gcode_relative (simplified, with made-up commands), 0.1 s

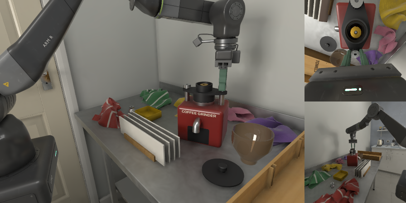R 735 -71 208, 0 0 -100, 69 72 0, 26. Base. Camera 306 -564 396, 31 88 -35, 93 -36 -7

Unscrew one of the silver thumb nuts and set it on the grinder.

G91 G1 X-0.5 Y0.9 Z0.1 A0.0 B0.0 C3.9 S40.7
